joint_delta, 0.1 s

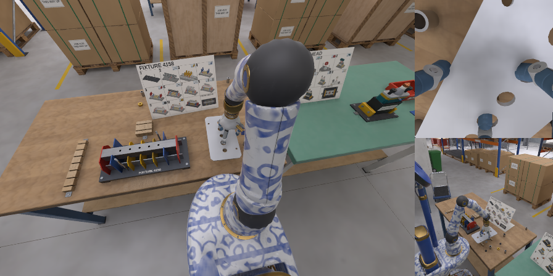R joints -4 17 -10 126 4 38 -96, 416 -39 91, 0 -1 -100, 6 100 -1, 72, tips 0 -48 146, 37 23 146, -35 22 146. Torso joints 522. Base. Camera 10 138 714, 54 -10 -83, -18 -98 0

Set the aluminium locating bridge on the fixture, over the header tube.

R435454499496492549655485t500529492i469480487m529481487 B500500500
